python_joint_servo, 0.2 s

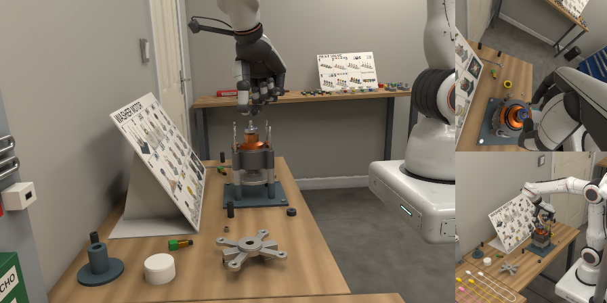R joints 1 1 112 -56 96 90, 480 -106 1010, 5 13 -99, -38 -91 -14, 21, tips 24 37 155, 24 97 157, 9 61 105, -14 57 94, -31 56 84. Torso joints 470. Base. Camera 528 767 1165, 2 -96 -27, -100 0 -6
arm.servo_j([0.024, 0.018, 1.957, -0.975, 1.667, 1.579])
arm.gripper.move(0.021)
arm.move_thumb(0.024, 0.037, 0.155)
arm.move_index(0.024, 0.097, 0.157)
arm.move_middle(0.009, 0.061, 0.105)
arm.move_ring(-0.014, 0.057, 0.094)
arm.move_little(-0.031, 0.056, 0.084)
torso.move(0.470)
base.move(0.000, 0.000, 0.000)

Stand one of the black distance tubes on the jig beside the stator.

arm.servo_j([-0.034, 0.015, 1.957, -1.013, 1.740, 1.660])
arm.gripper.move(0.014)
arm.move_thumb(0.024, 0.042, 0.155)
arm.move_index(0.025, 0.091, 0.157)
arm.move_little(-0.030, 0.056, 0.084)
